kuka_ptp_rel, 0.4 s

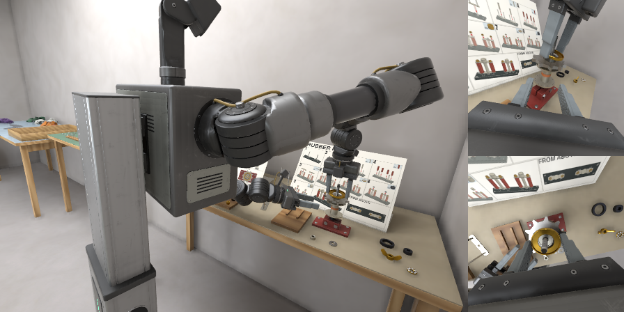R joints 110 30 -121 99 -63 8 -34, 573 -244 152, 13 3 -99, 21 -98 0, 56. L joints 44 4 -94 95 35 -40 -144, 517 -185 102, 72 -67 -17, -68 -73 0, 50. Torso joints 775. Base. Camera -235 -571 488, 64 72 -27, 76 -65 5

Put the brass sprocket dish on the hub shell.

R: PTP_REL {A1 -0.23, A2 0.28, A3 0.05, A4 -0.10, A5 0.37, A6 -0.25, A7 -0.32}
R: GRIP(45.9)
L: PTP_REL {A1 -0.02, A2 -0.11, A3 -0.05, A4 0.02, A5 0.14, A6 -0.10, A7 -0.19}
